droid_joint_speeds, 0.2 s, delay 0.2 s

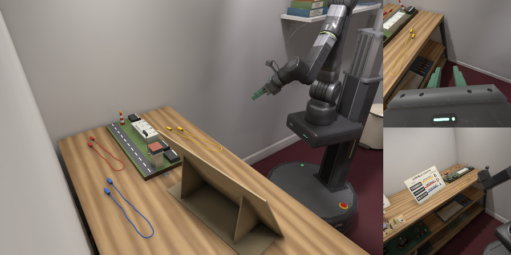R joints -28 12 123 -64 50 -62, 454 1 155, 51 -51 -69, -70 -71 0, 30. Torso joints 364. Base. Camera 1032 1033 690, -21 -83 -52, -96 27 -4

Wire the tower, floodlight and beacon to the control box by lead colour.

[0.00, 0.00, 0.00, 0.00, 0.00, 0.00, 0.73, 0.000, 0.276, -0.153, 0.22]
